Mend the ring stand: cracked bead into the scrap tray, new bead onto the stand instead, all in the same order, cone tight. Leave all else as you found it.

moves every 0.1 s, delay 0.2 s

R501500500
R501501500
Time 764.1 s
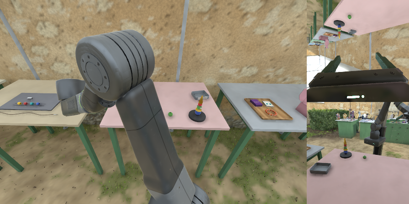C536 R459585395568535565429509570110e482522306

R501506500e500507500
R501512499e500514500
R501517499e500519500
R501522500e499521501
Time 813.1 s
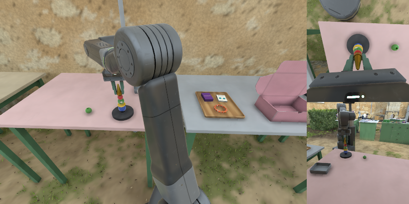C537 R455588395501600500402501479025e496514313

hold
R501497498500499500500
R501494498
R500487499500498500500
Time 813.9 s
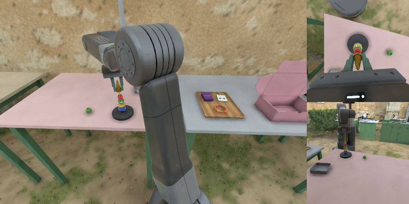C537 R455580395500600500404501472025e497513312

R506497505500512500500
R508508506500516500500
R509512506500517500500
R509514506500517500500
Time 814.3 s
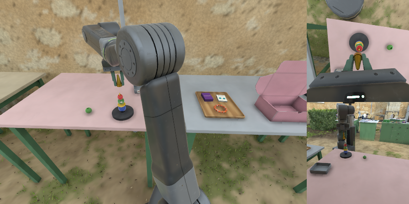C537 R458577397500600500401500489025e498514313

R509514506500518500500
R509514506500518500500
R509514506500517500500
R509514506500517500500
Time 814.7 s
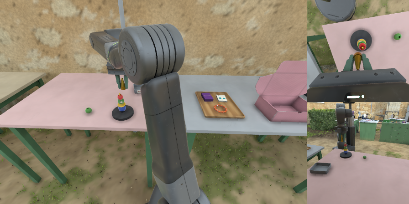C537 R461584400500600500401500516025e498514316

R509514506501518500500
R509514506501518500500
R509513506500517500500
R509514506500517500500
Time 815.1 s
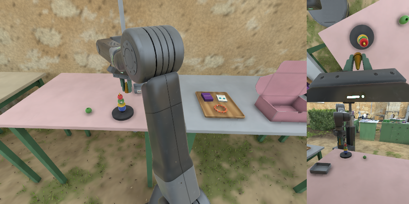C537 R465591403500600500409500542025e498515318

R509514507500518500500
R509514506500518500500
R509514506500517500500
R509513506500517500500
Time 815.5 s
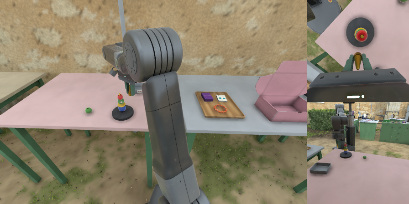C537 R469598406500600499424501565025e498516321

R509513506501518500500
R509514506501518500500
R509514506500517500500
R509514506500517500500
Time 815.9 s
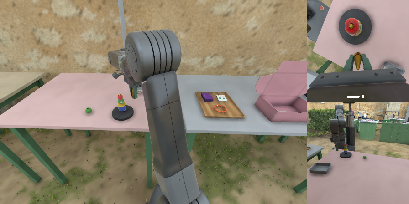C537 R473604409500600500444500583025e498518324

R508514506500517500500
R508514506500517500500
R508513505500516500500
R507513503501512500500
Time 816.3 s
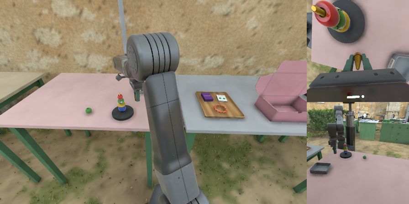C537 R476611412500600499468501595025e498520329

R504515502501508500500
R502515501500504500500
R501513500
R501509499
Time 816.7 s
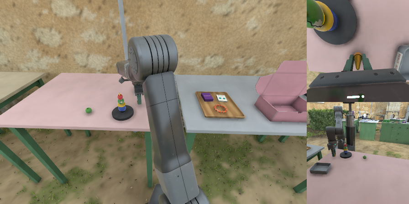C537 R478618414500600500481500598025e498522331

R501505499
hold
hold
R500499498
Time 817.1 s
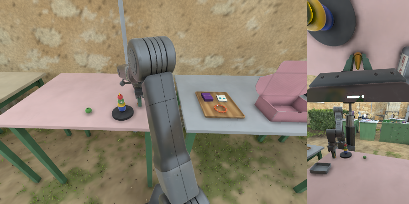C537 R478621414500600500481500598025e497522333

hold
R500499499500500500513
hold
hold
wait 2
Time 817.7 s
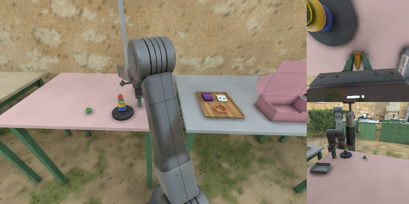C537 R478621414500600499481501598025e497522333

hold
hold
hold
R501493499
R501486499
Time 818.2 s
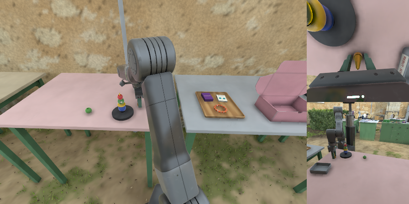C537 R478621414500600499481501598038e497522333

R501475499
R500466498
R500464495501503502500
R499469490501505503504
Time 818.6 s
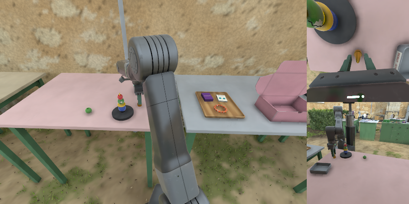C537 R478611413500600500481500598038e499520329

R499478484502509504500
R498486478503513506500
R497490475503514507500
R497492475503515507500
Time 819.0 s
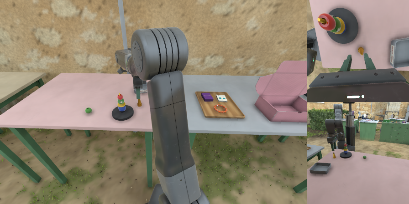C537 R477601407494600503495496600042e503515319

R495492478503515507500
R494492482503515507500
R493492486503515508500
R491492490504515508500
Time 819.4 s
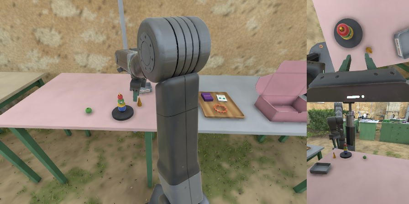C537 R475598398485598511518492598042e508510307

R490491493504515507500
R489492495503515507500
R489492496503515507500
R489492496503515507500
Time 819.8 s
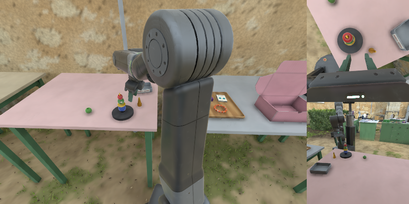C537 R470594395477595521542490590042e511508300

R489491496503515508500
R489491496504515508500
R489492496504515507500
R489492496503515507500
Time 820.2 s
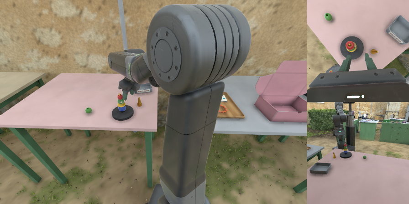C537 R465591393473591531563492578042e513507294

R490492496503515508500
R490491496503515508500
R491493497503513506500
R493494498503511505500
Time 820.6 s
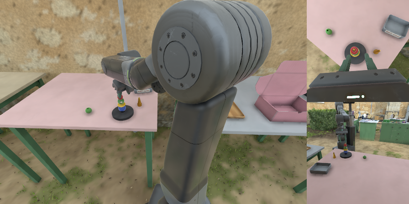C537 R460588392472586542580497561042e515506289

R495496498502508504500
R498497499501504503500
R499499499
R500499499500501500500
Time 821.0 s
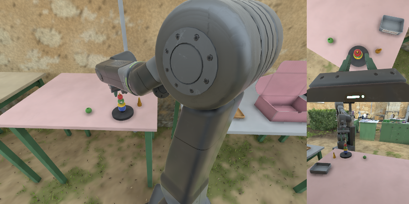C537 R457586391472583548586500550042e516506287

hold
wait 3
R501500500
R502500501
hold
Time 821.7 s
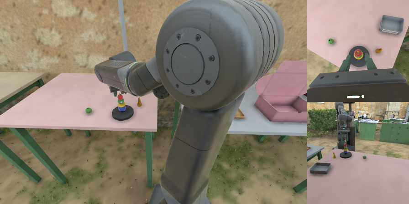C537 R457586391473583548587500549042e516506287

hold
hold
R500502500
R499505502
R497509505
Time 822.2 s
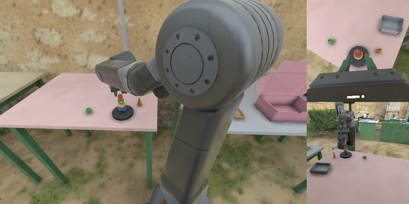C537 R458586392473583548587500549042e516506287

R496513507
R496514508
R497514508500499500500
R498510506
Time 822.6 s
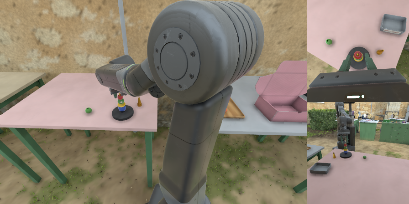C537 R456591394473583548587500549042e512507291

R499506504
hold
hold
R501499499500500501481
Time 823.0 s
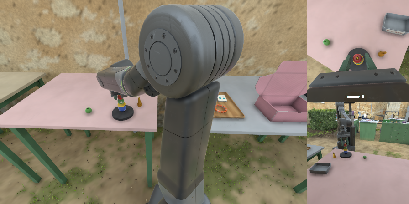C537 R455595397472583548586500550042e510507294

hold
hold
hold
hold
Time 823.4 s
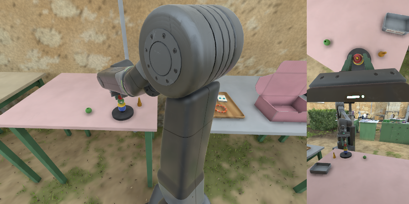C537 R455595396472583548586500550027e510507294

hold
R501499500500500500495
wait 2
R501494499
R501487499
R501476499
R501469500
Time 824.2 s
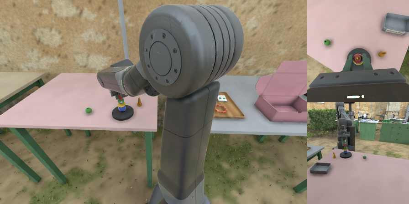C537 R455593396472583548586500550027e511507293

R503468500
R507475500501501500500
R514494501501503500500
R522514502500505500500
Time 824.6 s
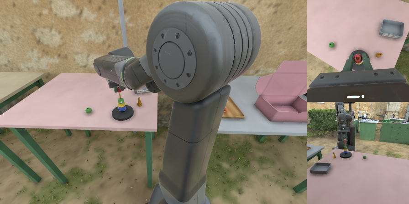C537 R455580397472583548587500550027e514506289

R528530502500506500500
R532538502500507500500
R533541502500507500500
R532541502500507500500
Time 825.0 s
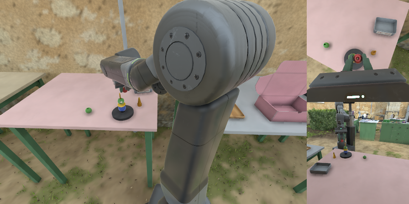C537 R465589397476583550590500543027e515506290

R531540502500507499500
R529538501500507499500
R522533501500505500500
R515527500500503500500
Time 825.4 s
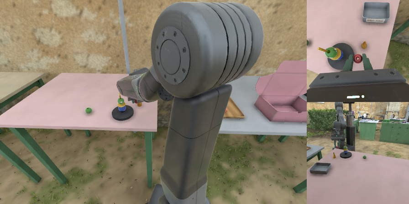C537 R479607398481583552594500534027e513507295

R508520500
R503515500
R500510499
R500506499
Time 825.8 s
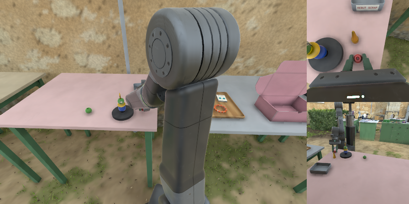C537 R485618399484583553595500530027e511508301

R500502500
hold
hold
R501499499500500500513
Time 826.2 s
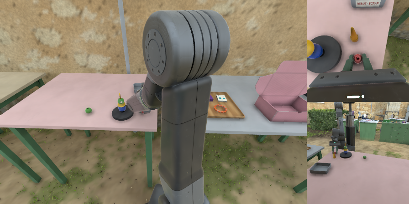C537 R485620399484583553595500530027e510509303

hold
hold
hold
hold
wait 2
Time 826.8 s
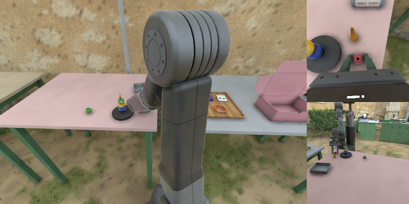C537 R485620399484583553595500530040e510508302

hold
R500494499
R500486498
R498476497
R493468495500499500509
R483464494500496500500
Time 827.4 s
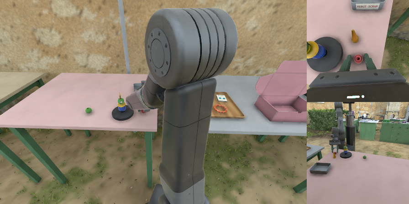C537 R484615398484583553595500530040e512507298

R473465492500493500500
R467469491500492501500
R466474491500492501500
R469481493500493500500
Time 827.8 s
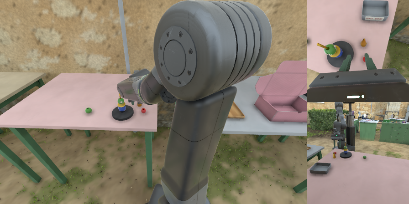C537 R473600395479583552592500538049e515506290

R473486494500494500500
R478492495500495501500
R484497496500496501500
R490499497500497500500
